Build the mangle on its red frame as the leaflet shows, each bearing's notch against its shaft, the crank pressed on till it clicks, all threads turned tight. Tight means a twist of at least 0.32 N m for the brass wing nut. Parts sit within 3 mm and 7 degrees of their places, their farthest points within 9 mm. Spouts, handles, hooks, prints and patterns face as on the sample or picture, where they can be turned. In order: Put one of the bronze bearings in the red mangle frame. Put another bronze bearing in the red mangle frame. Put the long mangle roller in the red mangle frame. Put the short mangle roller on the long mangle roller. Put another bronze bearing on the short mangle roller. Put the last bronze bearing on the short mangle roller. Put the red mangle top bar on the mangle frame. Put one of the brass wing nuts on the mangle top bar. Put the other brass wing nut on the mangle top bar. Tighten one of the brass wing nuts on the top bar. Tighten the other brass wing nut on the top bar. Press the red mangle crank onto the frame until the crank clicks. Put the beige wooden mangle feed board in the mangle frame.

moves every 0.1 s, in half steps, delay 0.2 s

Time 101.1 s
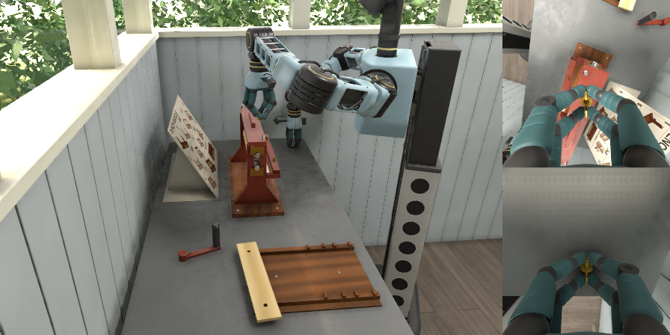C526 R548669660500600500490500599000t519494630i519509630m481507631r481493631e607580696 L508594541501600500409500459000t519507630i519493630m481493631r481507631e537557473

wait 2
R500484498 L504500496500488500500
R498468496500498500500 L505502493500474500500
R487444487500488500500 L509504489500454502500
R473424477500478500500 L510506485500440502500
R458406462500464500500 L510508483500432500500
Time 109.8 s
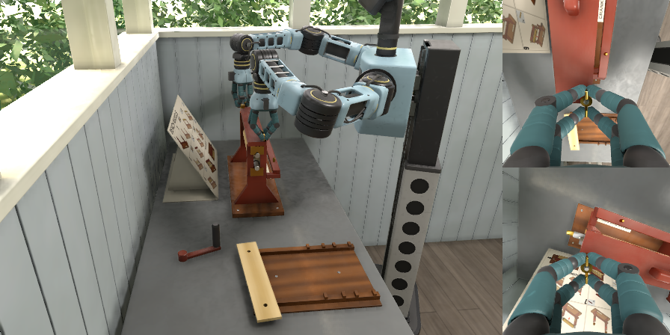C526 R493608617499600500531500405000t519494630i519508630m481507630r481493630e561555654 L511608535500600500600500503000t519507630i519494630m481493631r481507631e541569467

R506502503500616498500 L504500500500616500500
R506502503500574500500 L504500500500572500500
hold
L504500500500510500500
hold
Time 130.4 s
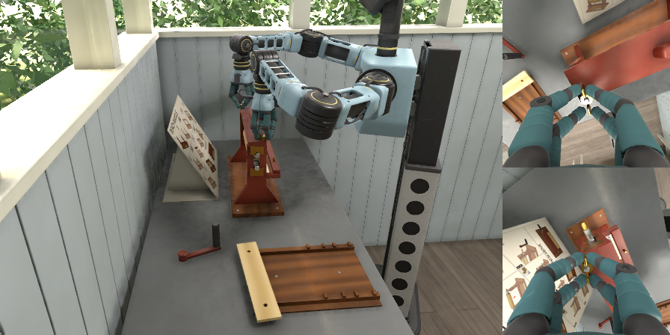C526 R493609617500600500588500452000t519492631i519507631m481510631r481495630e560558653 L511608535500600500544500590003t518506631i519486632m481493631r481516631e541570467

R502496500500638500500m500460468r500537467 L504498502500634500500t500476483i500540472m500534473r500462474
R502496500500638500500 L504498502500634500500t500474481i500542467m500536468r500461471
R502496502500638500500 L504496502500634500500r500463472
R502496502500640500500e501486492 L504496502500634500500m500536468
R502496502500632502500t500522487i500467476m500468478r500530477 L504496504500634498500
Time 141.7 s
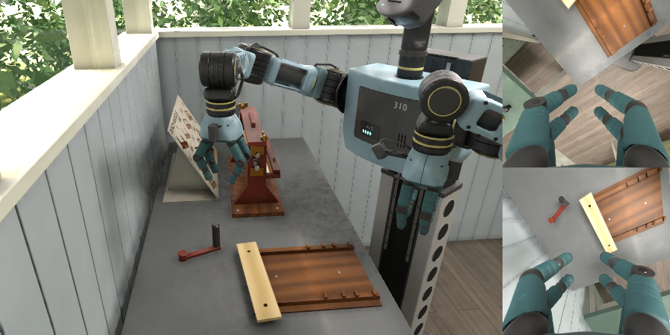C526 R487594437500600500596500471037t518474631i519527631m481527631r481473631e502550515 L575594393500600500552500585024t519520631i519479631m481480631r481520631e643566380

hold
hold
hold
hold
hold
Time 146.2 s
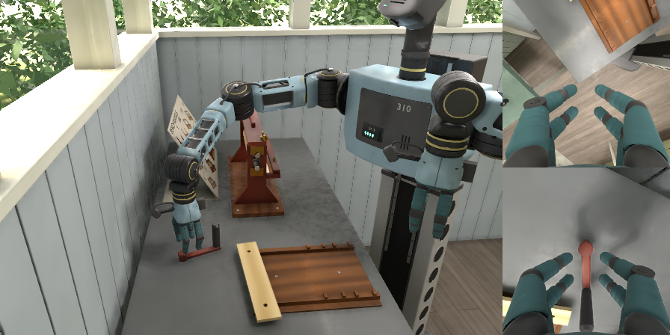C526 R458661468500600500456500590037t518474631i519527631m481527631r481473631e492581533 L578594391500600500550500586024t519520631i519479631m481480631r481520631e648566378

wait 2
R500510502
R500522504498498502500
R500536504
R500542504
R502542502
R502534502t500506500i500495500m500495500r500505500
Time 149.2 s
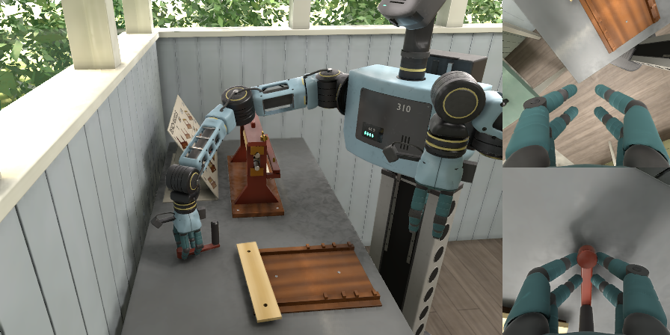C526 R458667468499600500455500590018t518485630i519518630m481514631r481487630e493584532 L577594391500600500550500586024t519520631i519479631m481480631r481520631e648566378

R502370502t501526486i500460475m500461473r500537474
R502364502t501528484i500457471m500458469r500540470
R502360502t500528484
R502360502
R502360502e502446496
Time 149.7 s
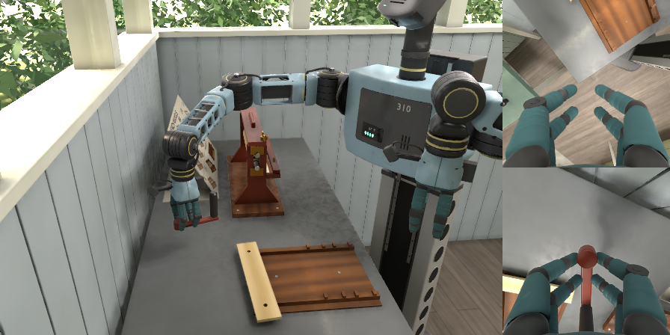C526 R458642469499600499456500590017t519485630i519518630m481514630r481487630e492575537 L578594392500600500550500586024t519520631i519479631m481480631r481520631e648566378

R502362502e503446490
R502368502e504448485
R502380502
R502400502
R502426502
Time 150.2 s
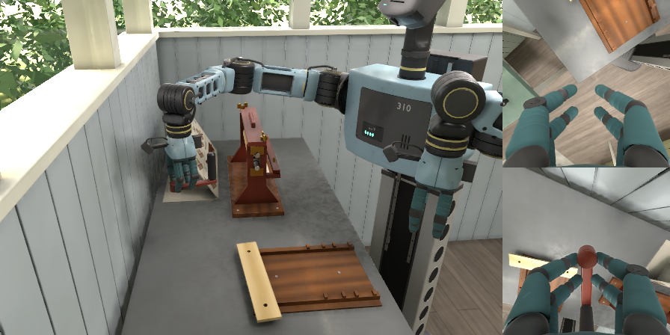C526 R458614469499600499456500590017t518485630i519518630m481514631r481487630e492564538 L578594392500600500550500586024t519520631i519479631m481480631r481520631e648566378

R502452502
R502474500
hold
R502496502
hold
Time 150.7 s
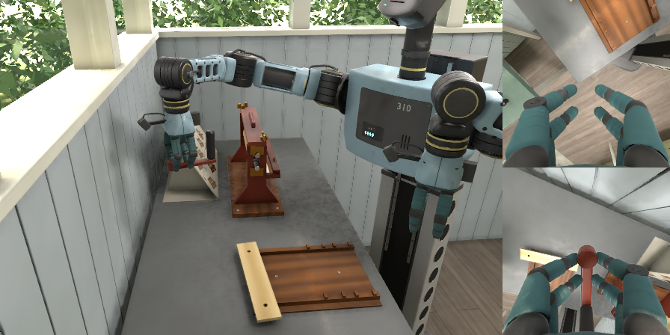C526 R458601469499600500456500590017t518485630i519518630m481514631r481487630e493559537 L578594391500600500550500586024t519520631i519479631m481480631r481520631e648566378

hold
R502498502500500498500
hold
B499497497
B496490488
B490480474
B485469460
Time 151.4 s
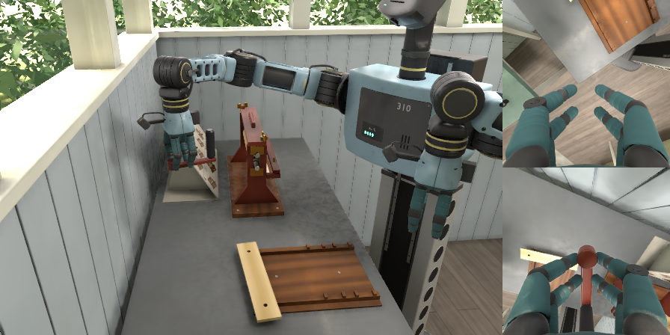C526 R458601470500600500456500590017t518485630i519518630m481514631r481487630e493558537 L577594392500600500551500586024t519520631i519479631m481480631r481520631e647566379

R498500516 B480460449
B476453440
B473447432
B471444427
B470442425
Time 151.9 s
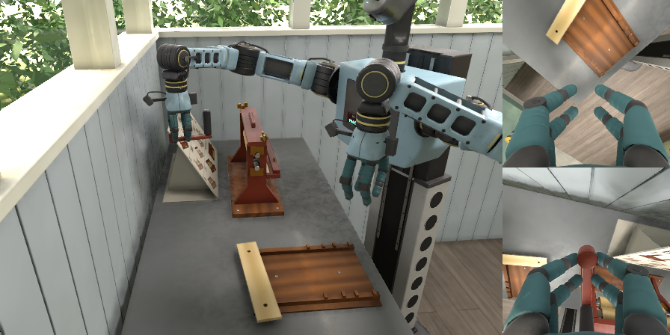C526 R450602521500600500473501596017t518485630i519518630m481514631r481487630e497559575 L553594423500600500566500576024t519520631i519479631m481480631r481520631e624566394

B470443425
B471445428
B473449434
B477455443
B482463453
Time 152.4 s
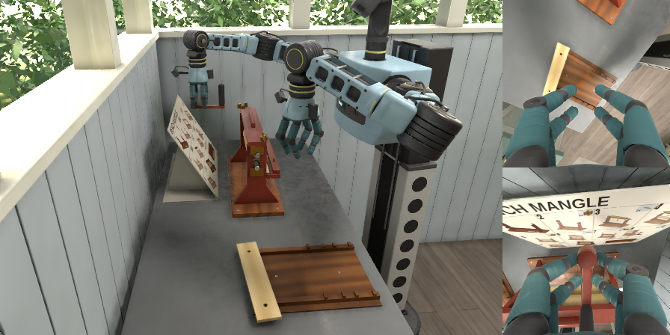C526 R457602599500600499500501600017t518485630i519518630m481514631r481487630e516558638 L529593476500600500584500555024t519520631i519479631m481480631r481520631e589566429

B487472464
B492483477
B497493490
R501496492502500500500
hold
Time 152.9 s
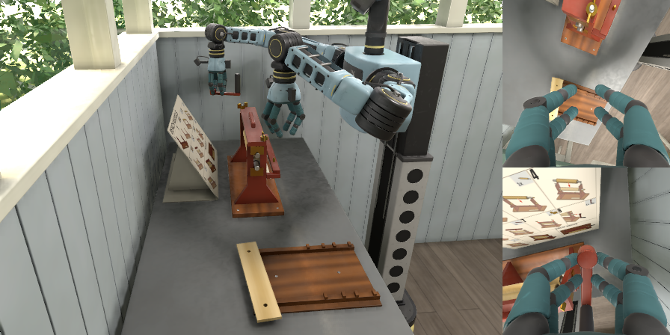C526 R469602637500600499514501599017t518485630i519518630m481514631r481487630e535558671 L523593505500600500591500542024t519520631i519479631m481480631r481520631e574566453

Ri500457469m500458468
hold
hold
hold
hold
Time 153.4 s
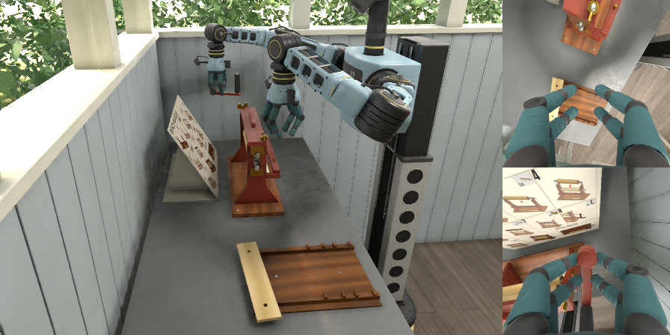C526 R468601635500600500514500599017t518485630i519518630m481514630r481487630e536558671 L523594504500600500591500542024t519520631i519479631m481480631r481520631e573566453

hold
R508498501496514498500
R514498502490530497500
R523498506483548496500
R529498505477562492500
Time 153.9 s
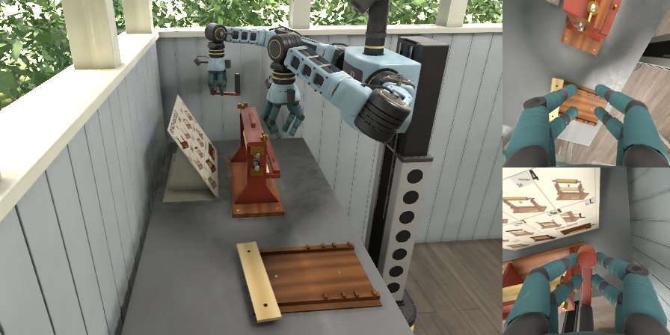C526 R469601636500600499518501598017t518485630i519518630m481514630r481487630e536558672 L523594504500600500591500543024t519520631i519479631m481480631r481520631e573566454

R531500507475570491500
R531502505474574487500
R529504505476576482500
R529504505476576480500
R529506505475574477500
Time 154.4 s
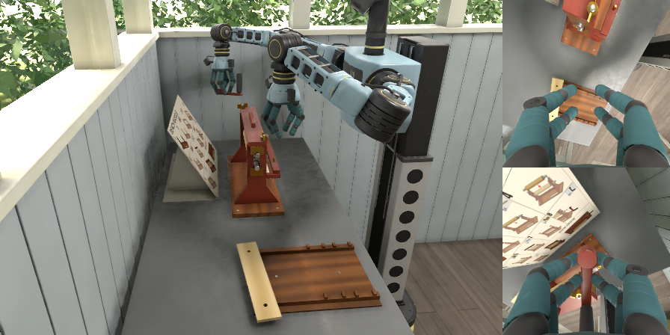C526 R474602636501598482561513578017t518485630i519518630m481514630r481487630e541561679 L523594504500600500591500543024t519520631i519479631m481480631r481520631e573566454

R527508505475572475500
R527510505475572471500
R525512505474570469500
R525512505476570466500e527510523
R523514506476568464500e529510523
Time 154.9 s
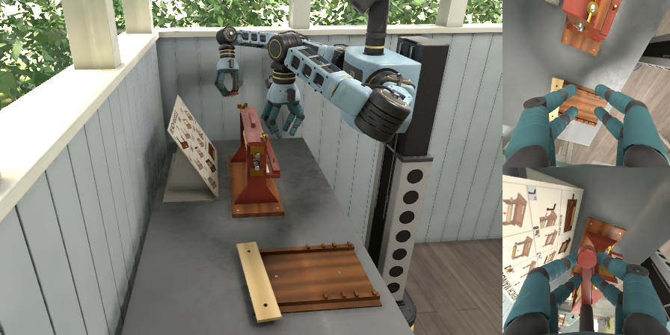C526 R479604637503593463594509533017t518485630i519518630m481514630r481487630e547565686 L523594504500600500591500543024t519520631i519479631m481480631r481520631e573566454

R523516504478568460500
R521518504477566458500
R521520504477564456500
R519522504477562454500
R519524504477560452500
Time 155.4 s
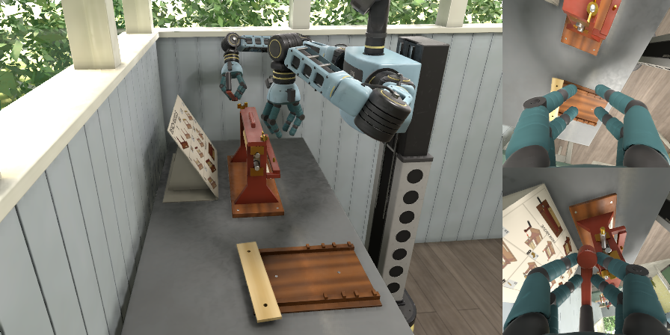C526 R484607637505584446597484484017t518485630i519518630m481514630r481487630e553567691 L523594504500600500591500543024t519520631i519479631m481480631r481520631e573566454

R516526502478558448500
R516526502478556446500
R514528502478554444500
R514530502480552444500
R512530503480550442500
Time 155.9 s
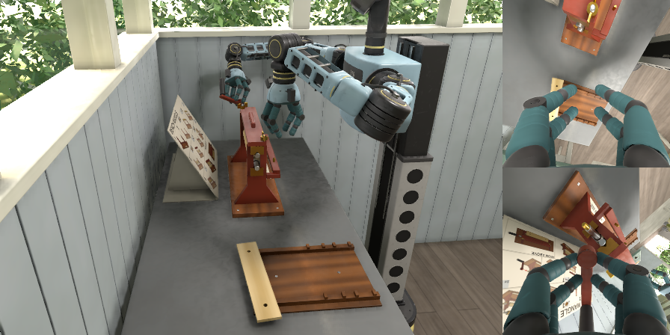C526 R487612638507572430570447452017t518485630i519518630m481514630r481487630e558571694 L523594505500600500591500543024t519520631i519479631m481480631r481520631e573566454

R512532503479548440500
R512532503479546438500
R512532503479542436500
R512532503479540434500
R514532502481538432500
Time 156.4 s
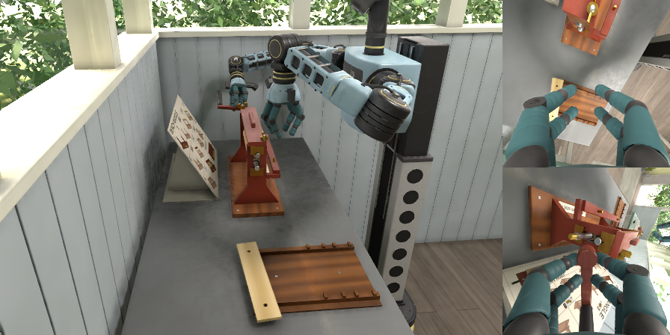C526 R489619638508557418520418446017t518485630i519518630m481514630r481487630e560574695 L523594505500600500591500543024t519520631i519479631m481480631r481520631e573566454

R514534502481536432500e494512497
R514534500480532430500e485512492
R512532501480530430500
R512532501480526428500
R512532501482524428500
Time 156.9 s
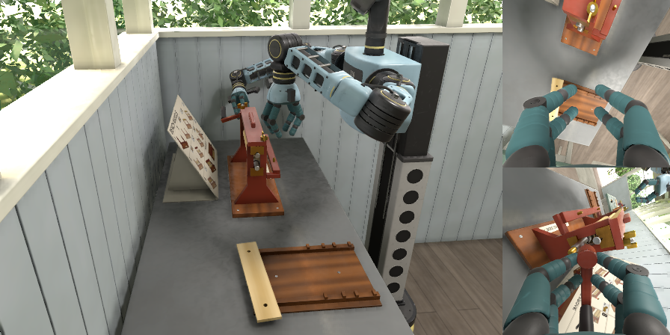C526 R492626638509539408463416461017t518485630i519518630m481514630r481487630e559578694 L523594505500600500591500543024t519520631i519479631m481480631r481520631e573566454

R512534501482522426500
R512534501482518426500
R512534501482516426500
R514532500482512424500
R514534500482510424500
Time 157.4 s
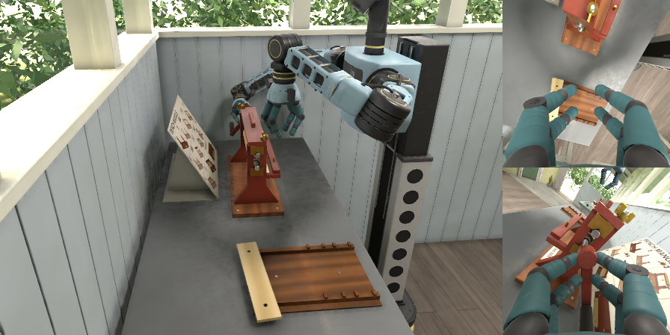C526 R494633638509520403419445481017t518485630i519518630m481514630r481487630e556582692 L523594505500600500591500543024t519520631i519479631m481480631r481520631e573566454

R512532499482508426500
R512526495485504437500
R509520491489502453500
R507510491
R505504493497500488500
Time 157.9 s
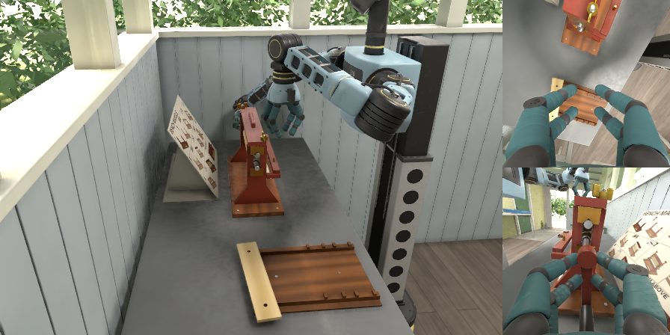C526 R496639638509502400401492490017t518485630i519518630m481514630r481487630e551590687 L523594505500600500591500543024t519520631i519479631m481480631r481520631e573566454

hold
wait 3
R502500498
R503500494500502502500t501527485r499539471
R505502491
R505502489502502500500
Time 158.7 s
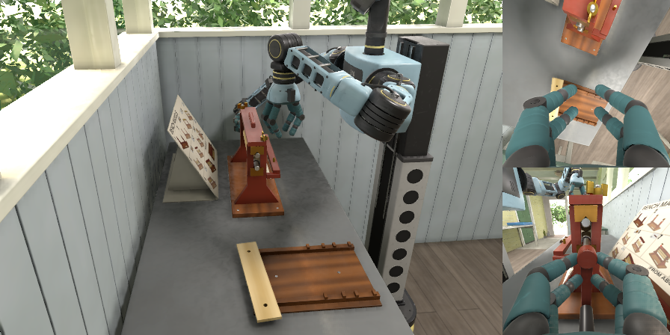C526 R496640637509500400400500491017t518485630i519518630m481514630r481487630e550592686 L523594505500600500591500543024t519520631i519479631m481480631r481520631e573566454

R505502487
R502500486
R502498486
R504498485
R504498485
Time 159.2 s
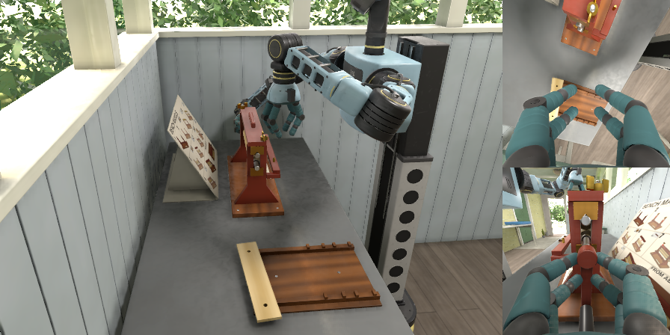C526 R497641635508500400400500492017t518485630i519518630m481514630r481487630e551591686 L523594505500600500591500543024t519520631i519479631m481480631r481520631e573566454

R504498485
R502498486
R502498486
R502498486
R502498486
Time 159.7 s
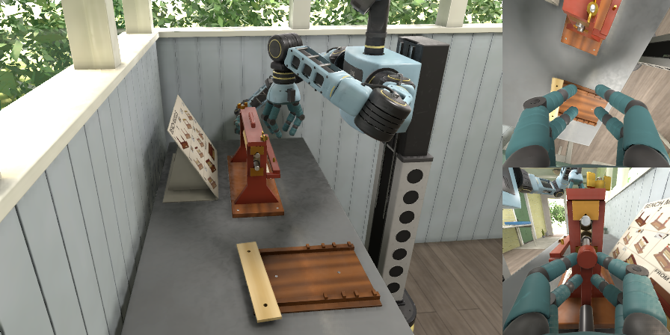C526 R497641632508500400400500492017t518485630i519518630m481514630r481487630e551591686 L523594505500600500591500543024t519520631i519479631m481480631r481520631e573566454

R503498490
hold
hold
hold
R503498492
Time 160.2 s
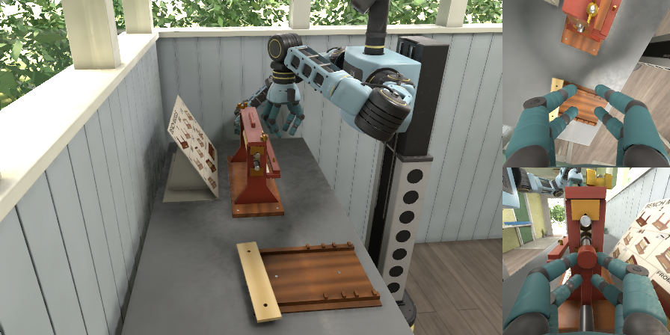C526 R497641631508500400400500492017t518485630i519518630m481514630r481487630e551591687 L523594505500600500591500542024t519520631i519479631m481480631r481520631e573566454

R503498488
R504498483
R504498479
R504498479
R504498479
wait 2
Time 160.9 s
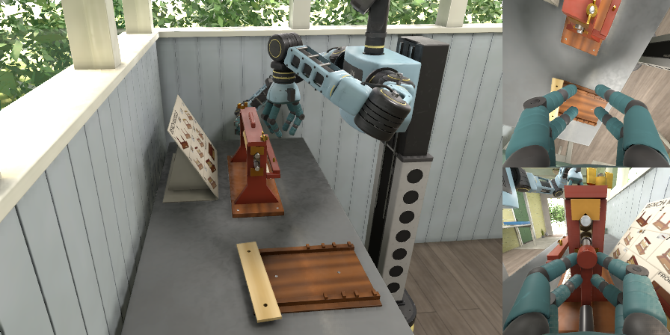C526 R497641630508500400400500492017t518485630i519518630m481514630r481487630e551591687 L523593505500600500591500542024t519520631i519479631m481480631r481520631e573566454

Rt500528483i500458471m500459469r500540469
hold
hold
hold
R502498486
R501498490
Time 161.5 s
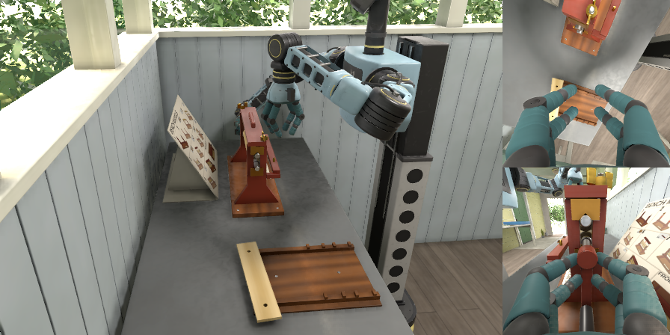C526 R497641629508500400400500492016t518485629i519518630m481514630r481487630e551591687 L523593505500600500591500542024t519520631i519479631m481480631r481520631e573566454

R501498494
R502498498e491498495
R500498502
R501498506
hold
hold
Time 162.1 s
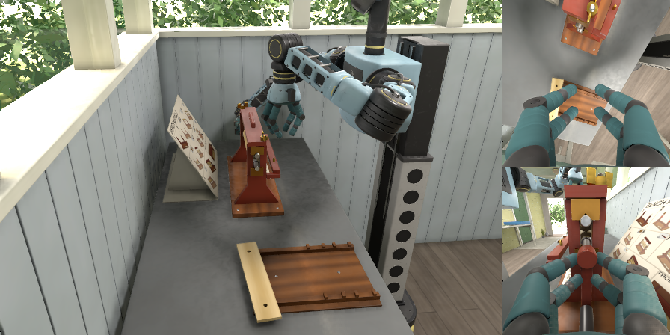C526 R497641630508501400400500492017t518485629i519518630m481514630r481487630e551590686 L523594504500600500590500543024t519520631i519479631m481480631r481520631e573566453

hold
R499498508
R499498510
hold
hold
hold
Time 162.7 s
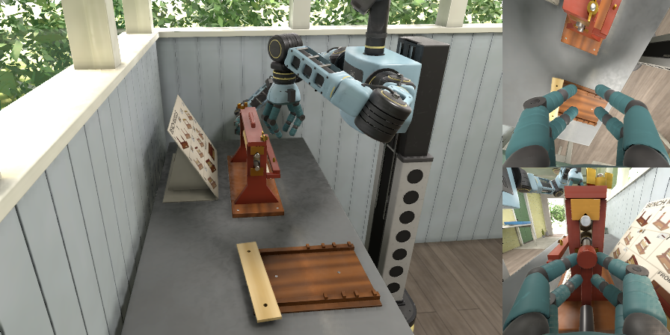C526 R497641630508501400400500492017t518485629i519518630m481514630r481487630e550590686 L523594504500600500591500543024t519520631i519479631m481480631r481520631e573566454

Rt500515494i500476489m500476488r500523488 L499506492500488500500t500512500i500489499m500488500r500512500
Rt500500501i500500501m500501500r500501500 L498516482500476500500t500522500i500478499m500478500r500522500
R501496506t500498500i500502500m500502500r500498500 L495528470500458502500i500480500
Rt500497500i500504500m500504500r500497500 L492540459500444502500
Rt500492500i500508500m500510500r500489500 L488548449500432504500
R502496502t501490500i500509500m500511500r500488500 L486552441498424504500
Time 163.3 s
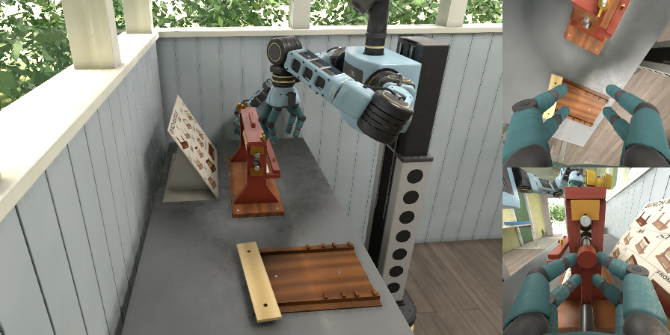C526 R497641631508500400400500492021t518482630i519520631m481516631r481485631e550590686 L522596502500600500585500553058t519538631i519463631m481464631r481536631e575567453

R502488500t501493500i500504500m500508500r500491500 L485556439498420504500
R502472500t501498501r500496500 L485556437500418504500
R502446502t500500501 L485556437500418504500
R502420504 L485556437500418504500
R503396506 L487556437502418504500
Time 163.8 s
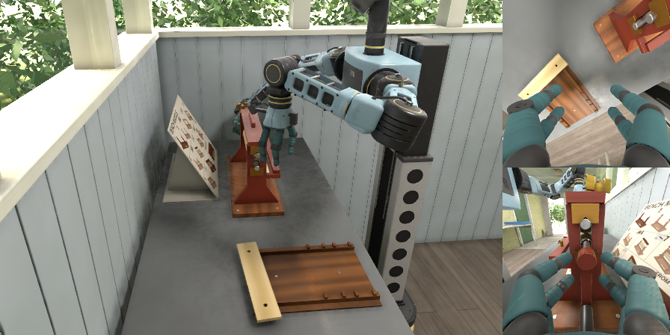C526 R497639631508501400400500492039t519473630i519528631m481527631r481473631e551589687 L519607490498600500545501589067t519541631i519458631m481459631r481542631e582571450

R503378508 L485556437502418504500
R503366508 L485556437502418504500
R503362506 L485558439502418504500
R503362506500500502500 L485558439500418504500
R505364506503500506500 L485556439502418504500
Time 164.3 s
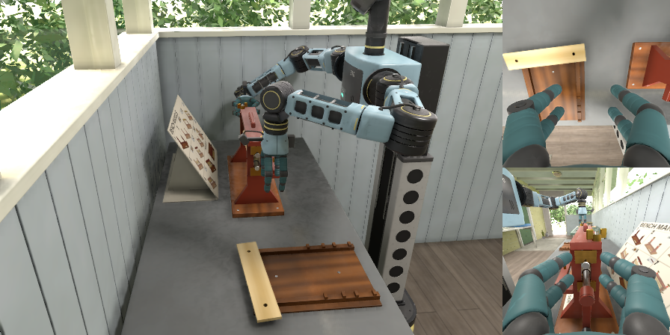C526 R497618632508501400400500492038t518473631i519527631m481527631r481473631e559580694 L515619477496600500487500599067t519541631i519458631m481459631r481542631e588573449

R505378506510498517500 L485556437503418506500
R504398504521498530500 L485556437503418506500
R502428502531494541500 L485556437503418506500
R502456500537492546500 L485556439503420506500
R502480498539490548500 L485556439504420504500
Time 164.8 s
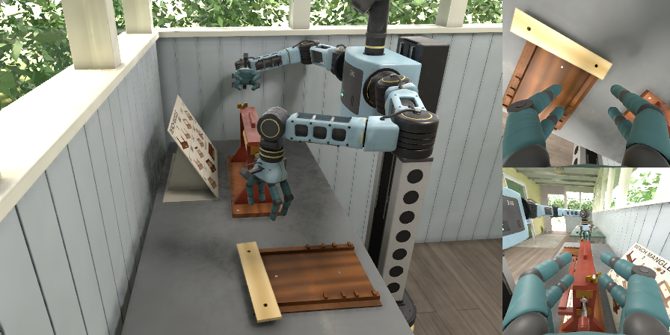C526 R497591633508508401401492491038t518473631i519527631m481527631r481473631e568574698 L511632464494600499433497574067t519541631i519458631m481459631r481542631e589575448

R502492498542488550500 L483556439505418506500e484506502
R502500496542484550500 L483558439505418506500e482508504
R502504496543480548500 L483556439505420506500e480508504
R502506496543476546500e485478492 L486558445504426504500
R502506496543474544500 L487556453504436504500
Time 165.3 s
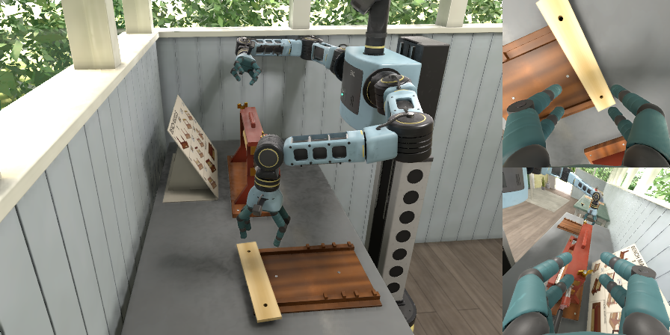C526 R497587633507535407408466480038t518473631i519527631m481527631r481473631e568571699 L508643452493600499404493529067t519541631i519458631m481458631r481542631e588577449

R504504496543472544500 L493552469502456504500
R504506496545470541500 L496544484500476504500
R504506496544468539500 L499528494
R502506496544466535500
R501506494544462533500
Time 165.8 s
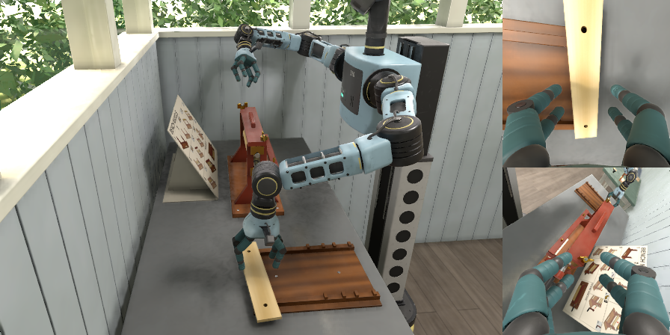C526 R497589632506567426432449448038t518473631i519527631m481527631r481473631e565567697 L505656442491600498402491481067t519541631i519458631m481458631r481542631e584580450

R501506494544460531500
R503506494545460527500
R503508494545458525500
R503508494545456523500
R503508494544454519500
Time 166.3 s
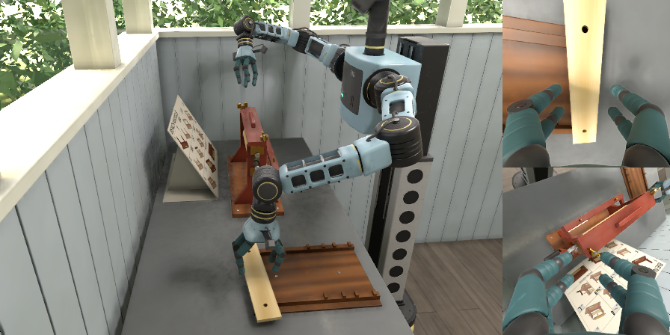C526 R497591632504588453462458418038t518473631i519527631m481527631r481473631e560562694 L505658441490600498402490480067t519541631i519458631m481458631r481542631e583580450

R504508496546454515500
R504508496546456513500
R504506496539462510500
R502504496531470507500
R502504498518480502500
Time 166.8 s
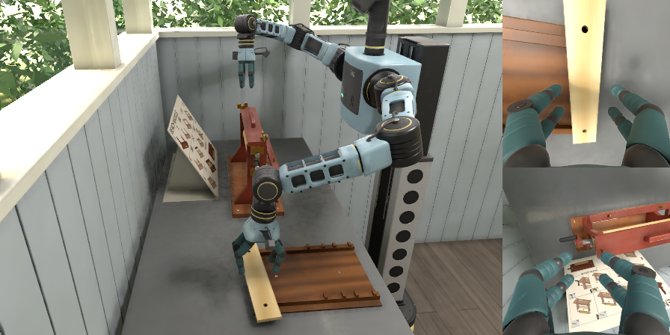C526 R497593631501599485497485401038t518473631i519527631m481527631r481473631e553557689 L505657441490600498402490480067t519541631i519458631m481458631r481542631e583580450

R502502500510490501500
hold
hold
hold
hold
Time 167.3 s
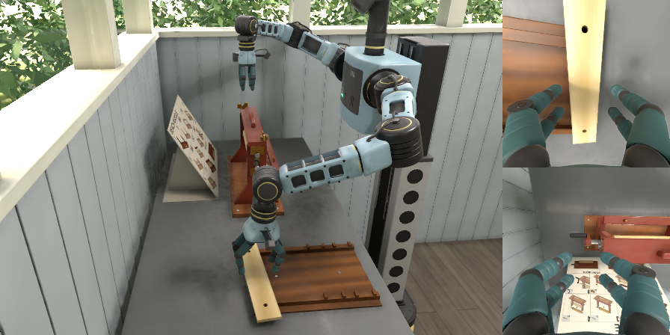C526 R497594631500600500512500401038t518473631i519527631m481527631r481473631e549555685 L505658441490600498402490480067t519541631i519458631m481458631r481542631e583580450

hold
L502498500
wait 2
L502510500
L502522502
L502534502500500498500
L502540502
L500540502
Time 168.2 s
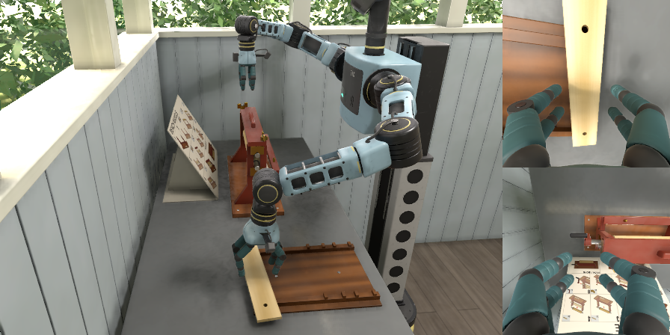C526 R497594631500600500512500401038t518473631i519527631m481527631r481473631e549555685 L505660441490600498402490480067t519541631i519458631m481458631r481542631e583581450

L500534502
L502522502
Lt500495500i500505500m500505500r500494500
Li500510500r500490500
L502502502t500495500m500505500r500495500
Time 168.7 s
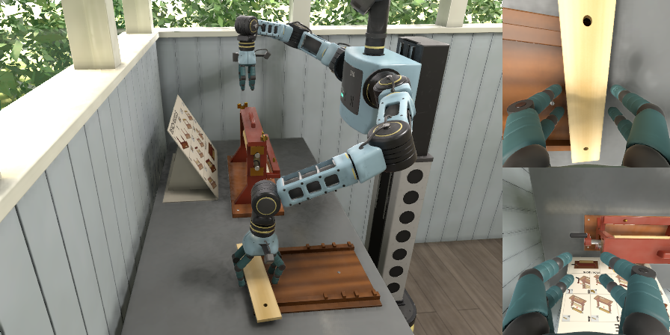C526 R497594631500600500512500401038t518473631i519527631m481527631r481473631e549555685 L505667441491600498402491480067t519541631i519458631m481459631r481542631e580583451

Lt500495500i500505500m500505500r500495500
Lt500495500i500500499m500505500r500499500
Lt500499500i500502499m500501500r500498500
Lt500488498i500522495m500520496r500479496
Lt500475493i500540486m500538488r500462487
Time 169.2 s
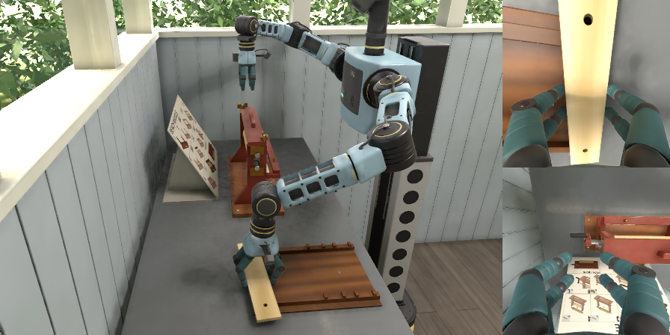C526 R497594631500600500512500401038t518473631i519527631m481527631r481473631e549555685 L505668441491600498402491480054t519535631i519464631m481465631r481535631e580583451

Lt500467489i500549477m500547479r500452478
Lt500471490i500544480m500543482r500457481
Lt500475493i500539485m500538486r500462485
Lt500515505i500479506m500480506r500520506
Lt500521507i500469511m500474508r500527508
